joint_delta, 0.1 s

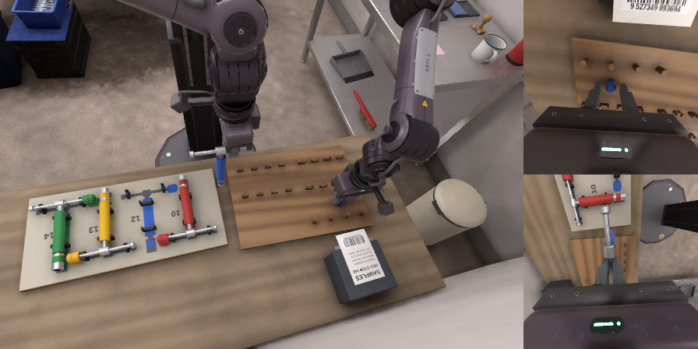R joints 102 7 -111 96 -69 10 88, 428 24 1018, -1 1 -100, -100 0 1, 7. L joints 61 44 -82 68 -70 -14 110, 521 307 845, 0 0 -100, 0 -100 0, 34. Torso joints 840. Base. Camera 754 -50 1522, -44 21 -87, 23 97 11

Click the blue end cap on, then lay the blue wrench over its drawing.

R501499500500498501500493 L495494498490508499495466 B500500500
